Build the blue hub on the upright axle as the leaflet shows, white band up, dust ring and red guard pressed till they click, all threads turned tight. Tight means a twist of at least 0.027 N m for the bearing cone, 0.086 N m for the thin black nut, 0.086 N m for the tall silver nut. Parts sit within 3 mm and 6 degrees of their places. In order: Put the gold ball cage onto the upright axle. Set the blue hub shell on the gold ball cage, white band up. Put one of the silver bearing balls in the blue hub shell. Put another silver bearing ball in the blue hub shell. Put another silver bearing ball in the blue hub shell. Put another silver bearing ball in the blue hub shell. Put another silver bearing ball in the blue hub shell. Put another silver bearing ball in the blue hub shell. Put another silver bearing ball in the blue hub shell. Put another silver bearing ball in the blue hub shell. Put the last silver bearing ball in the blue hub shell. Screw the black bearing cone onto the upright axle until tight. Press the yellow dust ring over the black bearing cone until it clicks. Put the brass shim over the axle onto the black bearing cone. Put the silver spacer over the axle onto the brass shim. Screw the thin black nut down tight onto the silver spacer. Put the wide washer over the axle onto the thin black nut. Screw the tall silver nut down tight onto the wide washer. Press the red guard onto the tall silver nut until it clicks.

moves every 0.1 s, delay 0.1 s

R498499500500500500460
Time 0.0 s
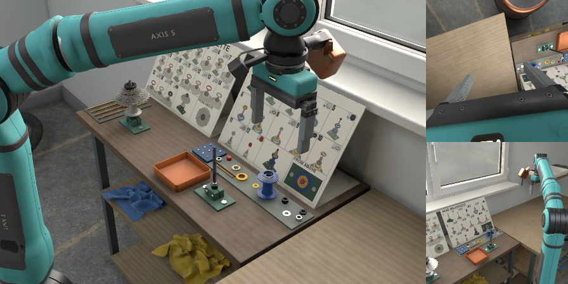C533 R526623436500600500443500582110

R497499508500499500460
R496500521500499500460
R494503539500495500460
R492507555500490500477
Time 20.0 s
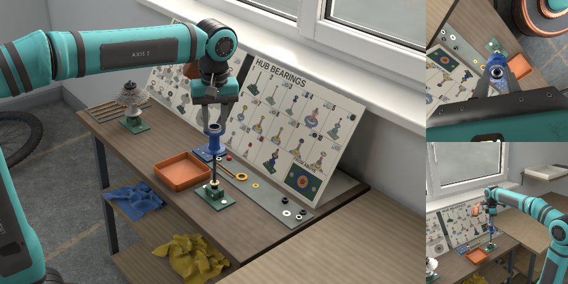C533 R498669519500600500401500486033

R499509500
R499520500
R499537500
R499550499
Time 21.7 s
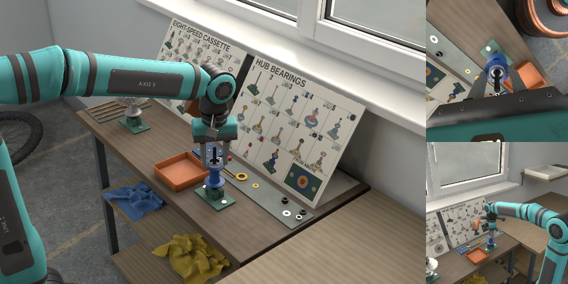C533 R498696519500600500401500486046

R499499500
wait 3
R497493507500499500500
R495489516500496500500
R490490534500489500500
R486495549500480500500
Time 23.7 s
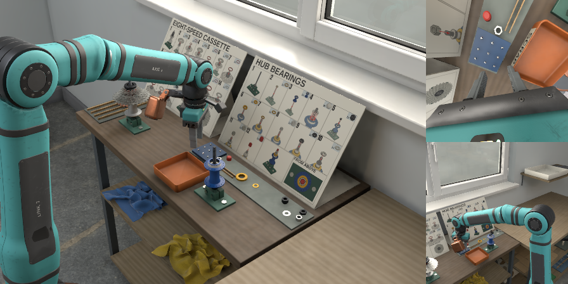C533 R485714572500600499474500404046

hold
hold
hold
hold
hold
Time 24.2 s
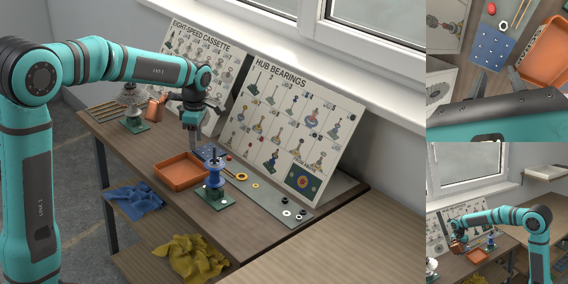C533 R484716574500600500475500403046

hold
hold
R500498499
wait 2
R500504498501500500468
R500510498
R500514498
R500513498500500500500
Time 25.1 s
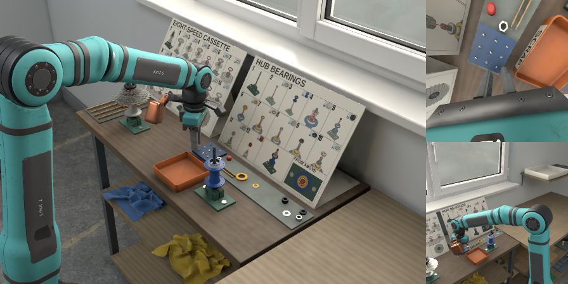C533 R484718573500600500475500403014

hold
hold
R500500499
hold
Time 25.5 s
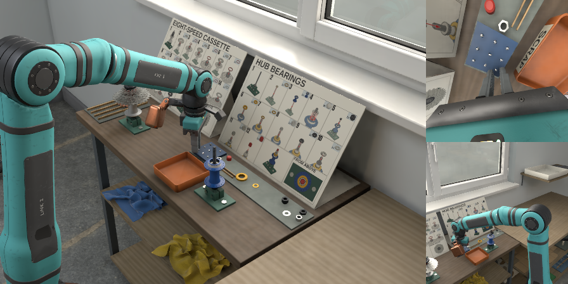C533 R484721573500600500475500403014

hold
R500499499500500500493
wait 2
R499499499500500500497
hold
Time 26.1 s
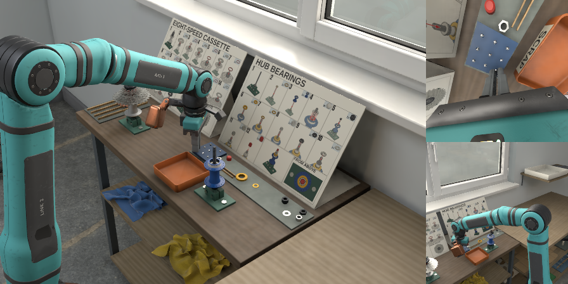C533 R484721573500600500475500403006

hold
R499499499500500500508
hold
hold
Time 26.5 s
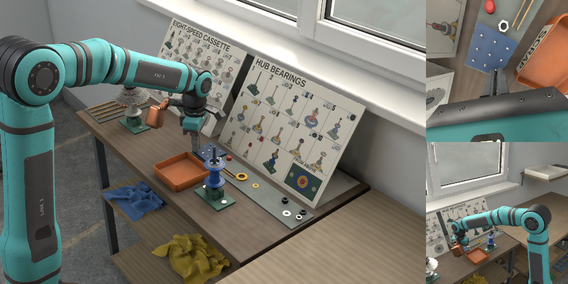C533 R484721573500600500475500403005

hold
R500499499
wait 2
R501488492
R503476483500502500500
R506462467501505500500
R509456452500508500500
R512455441500512500500
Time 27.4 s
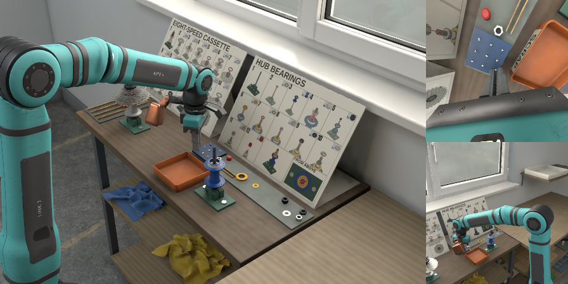C533 R485716570500600500474500403005

R513457434500514500500
R514460431500516500500
R514463429499517500500
R514467430499516500500
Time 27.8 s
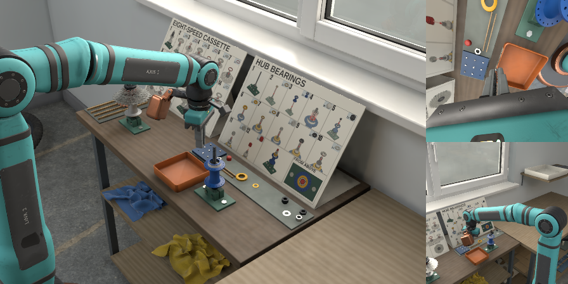C533 R489703552500600501462501408005

R513472433499514500500
R512479441499510499500
R510486449499507499500
R508494461
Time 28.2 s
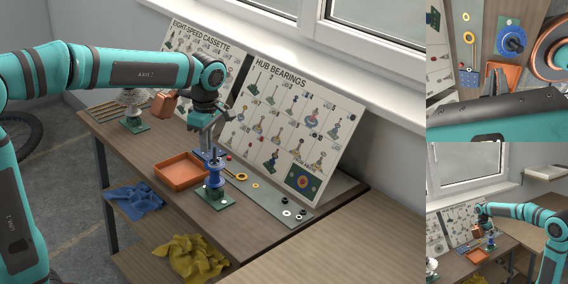C533 R493694532499600501448501414005

R505500473
R502503484
hold
hold
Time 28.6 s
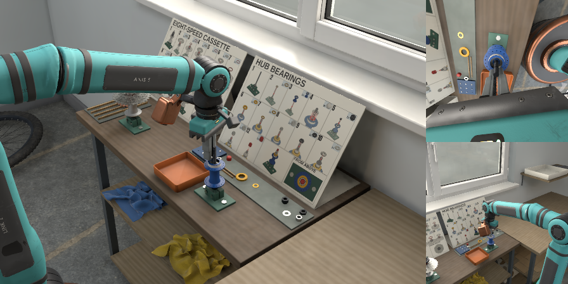C533 R495693522500600500445500416005

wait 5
R499499500
hold
hold
R499499500500500500510
R499499500500500500509
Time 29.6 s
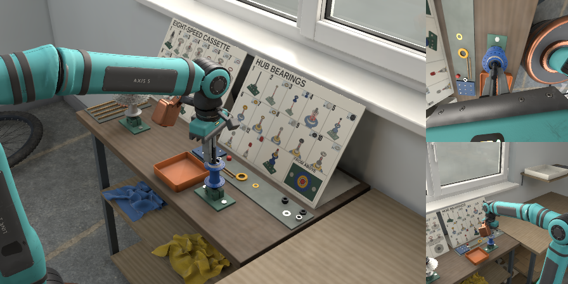C533 R495694521500600500445500416005

hold
hold
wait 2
R496496511
R491495525500499500500
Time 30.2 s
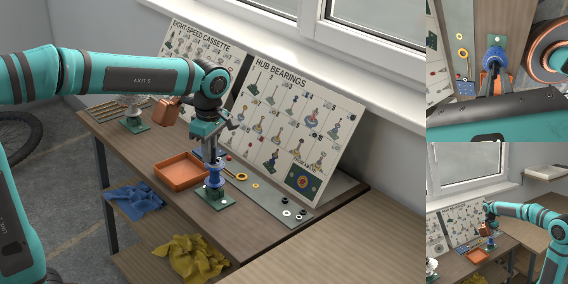C533 R495694521500600500445500416014

R487496544500496500500
R485501558500493500500
R486508566500490500500
R487516570501487500500
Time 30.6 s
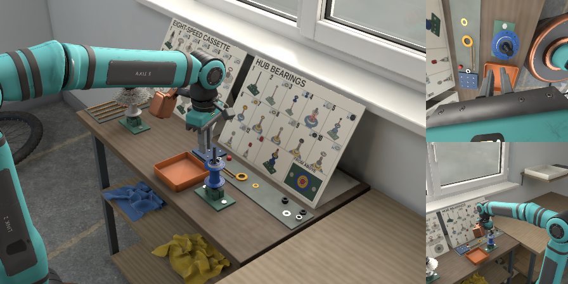C533 R492693534500600499449500414014

R489524569501486500500
R491531567501485500500
R493539562501486501500
R495544556501488501500
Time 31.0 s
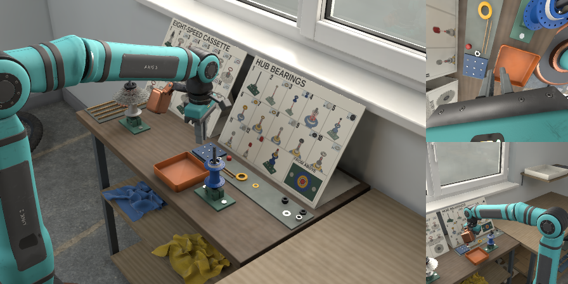C533 R489700554500600499461500408014

R497544543501492500500
R498540530501495500500
R499528516
hold
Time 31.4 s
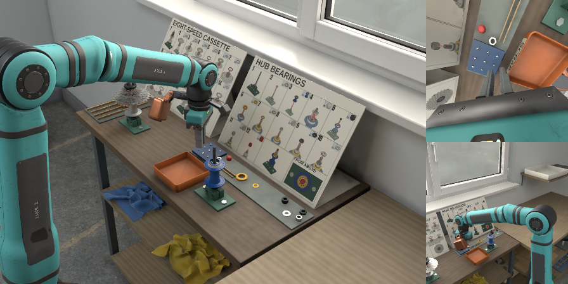C533 R488713567500600500469500405014

hold
hold
hold
R500505499
R500510499
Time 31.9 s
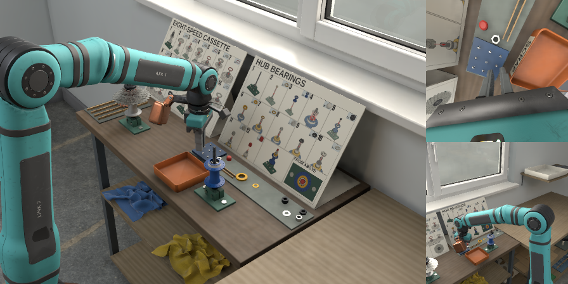C533 R488716569500600500470500405014

R500514499
R500513499
hold
R499504499
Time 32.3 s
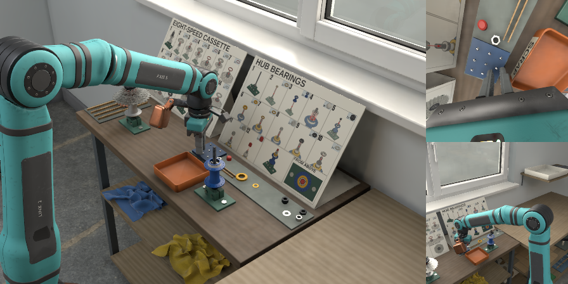C533 R488720569500600500470500405014

hold
hold
hold
R500499500500500500493
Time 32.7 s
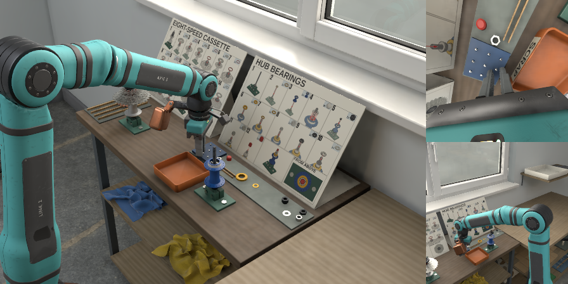C533 R488721568500600500470500405014

hold
hold
R500499499500500500497
hold
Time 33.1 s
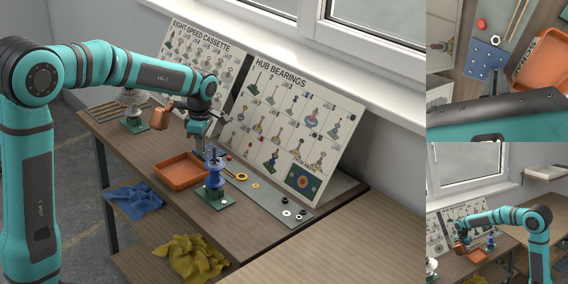C533 R488721569500600500470500405005

hold
R499499499500500500508
hold
hold
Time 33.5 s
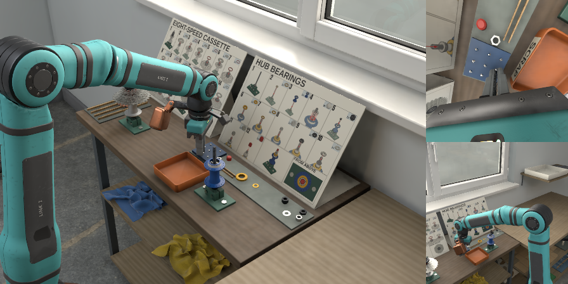C533 R488721569500600500470500405005

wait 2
R502487493500503500500
R504476485500509500500
R507464473500523500500
R509459462500537500500
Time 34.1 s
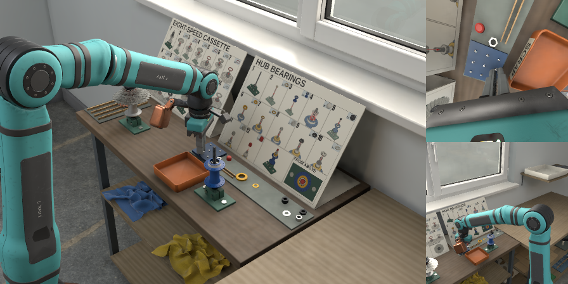C533 R488718567500600500466500406005

R511460457500549499500
R512464455500555500500
R512469456500558500500
R511472457500560500500
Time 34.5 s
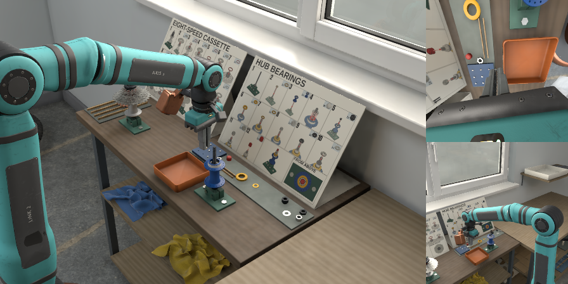C533 R492706554500600500426500433005

R511474457500560500500
R511475456499560499500
R512476453499558499500
R512477450499554500500
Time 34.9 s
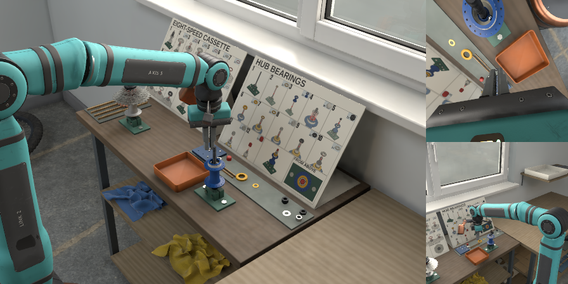C533 R495699542499600500401500489005

R512480452500544500500
R510485456500532500500
R508493466499519499500
R506499476499510499500
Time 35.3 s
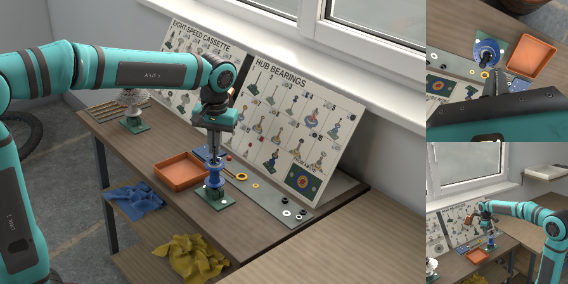C533 R499693528499600501406499534005

R503502486
R501502493500502500500
hold
hold
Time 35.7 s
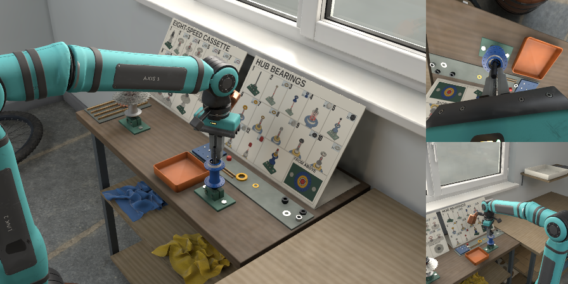C533 R500694523500600500408500539005

hold
R500499499500500500510
R500499500500500500509
hold
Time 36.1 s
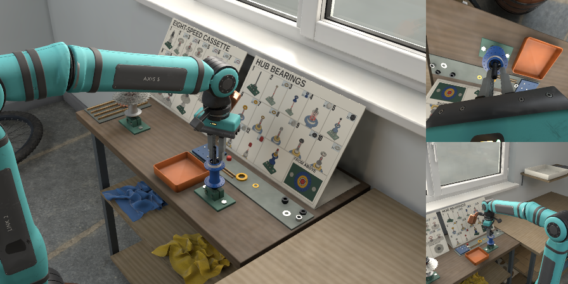C533 R500694523500600500408500539015

R499499500
hold
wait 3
R502498512500504500500
R505497525500511500500
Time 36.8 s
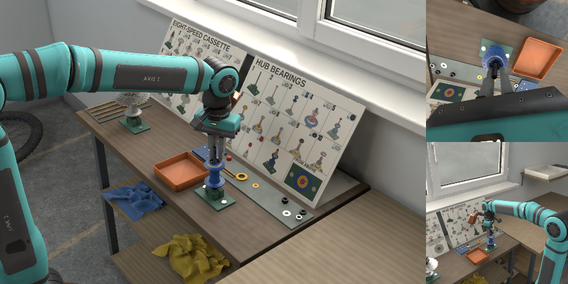C533 R500694523500600500408500540014

R507500540500525500500
R507505548500539500500
R505509549500550500500
R504511546500555500500
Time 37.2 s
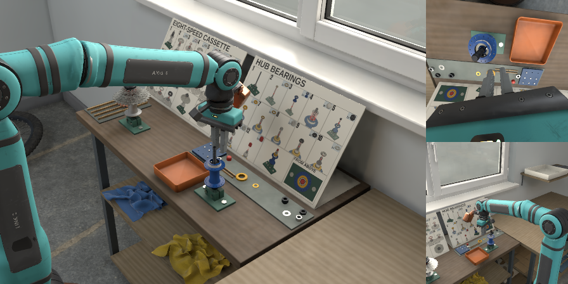C533 R502694534500600500421500561014

R503512541500558499500
R502513538500558499500
R501514536500559499500
R501515536500559500500
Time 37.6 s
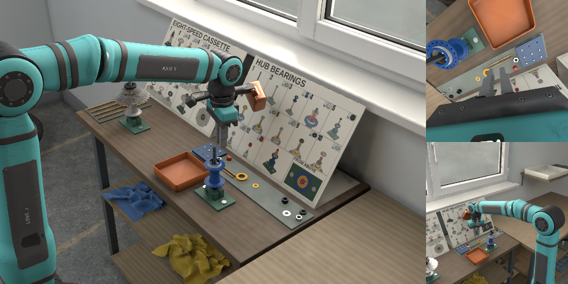C533 R503698547500600500469500595014

R501517536501559500500
R501520537501559500500
R501525539500558500500
R500530540500555500500
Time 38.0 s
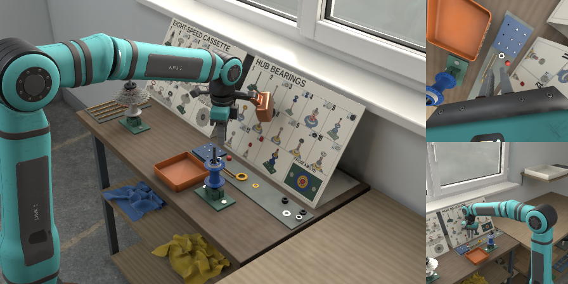C533 R504704558500600500530500596014

R500534534500543500500
R500533526500530500500
R499524515
hold
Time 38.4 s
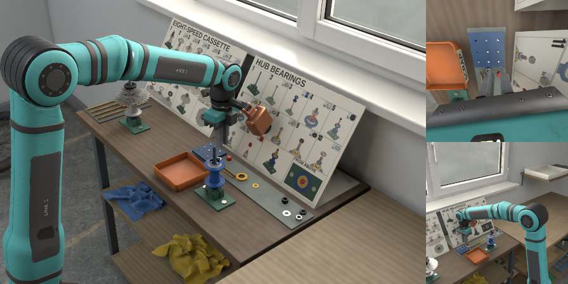C533 R504714568500600500568500573014

hold
hold
hold
R500505499
R500510499
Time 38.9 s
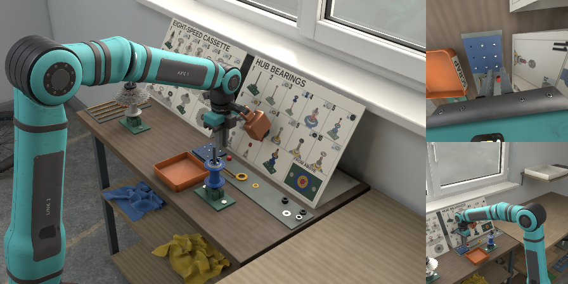C533 R504716569500600500571500571014

R500514499
R500513499
hold
hold
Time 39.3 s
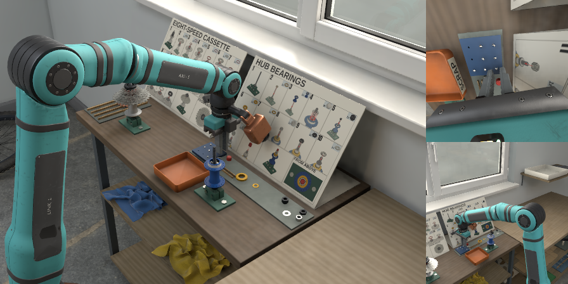C533 R504720569500600500571501571014

hold
hold
R499499499500501500493
hold
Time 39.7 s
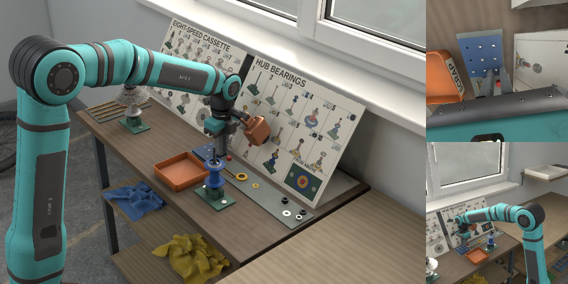C533 R504721569500600500571500571014

hold
R499499500500500500497
hold
hold
